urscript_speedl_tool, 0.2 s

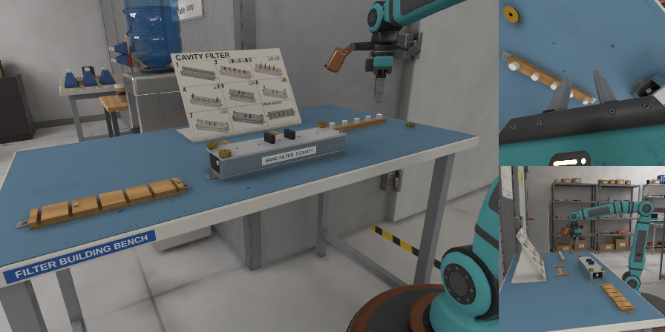R 387 174 1012, 0 100 0, -26 0 -96, 40. Camera 295, -1 36 93, 100 4 0

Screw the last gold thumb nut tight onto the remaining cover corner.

speedl(in_tool([0.094, -0.069, 0.035, 0.00, -0.01, -1.73]), a=5)
rq_move(163)
